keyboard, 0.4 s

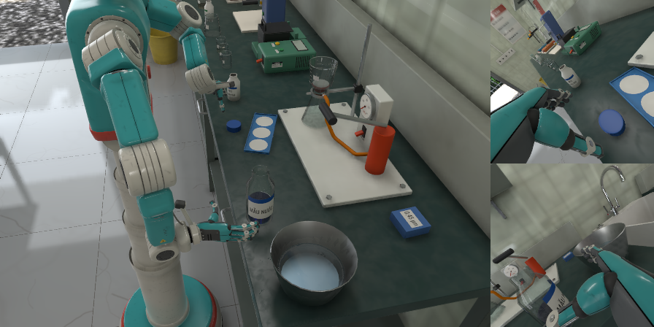R -22 627 587, 55 0 83, 83 -2 -55, 63, tips 10 -25 70, 14 87 70, 2 88 71, -8 88 68, -21 83 54. L -66 638 1037, 30 95 8, -1 8 -100, 63, tips 10 8 81, 14 -70 82, 2 -70 83, -9 -70 80, -19 -69 68. Camera 741, 0 65 76, 100 0 0

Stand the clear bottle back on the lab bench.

esc
